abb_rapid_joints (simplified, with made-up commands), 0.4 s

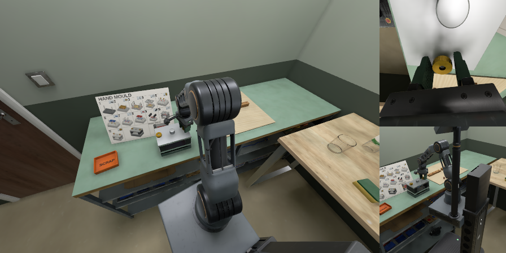R joints 11 19 112 0 49 -110, 465 -80 134, 0 0 -100, 99 15 0, 39. Torso joints 529. Base. Head -28 48. Camera 9 129 696, 59 -31 -74, -47 -88 0
MoveAbsJ [11.3,19.1,112.1,0.1,49.0,-109.9], v10, fine, tool0;
g_MoveTo 38.9;
Set_torso [529.3];
Set_base [0.0,0.0,0.0];
Set_head [-28.0,47.9];

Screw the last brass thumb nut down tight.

MoveAbsJ [11.2,19.2,112.1,0.2,49.1,-162.1], v10, fine, tool0;
g_MoveTo 19.9;
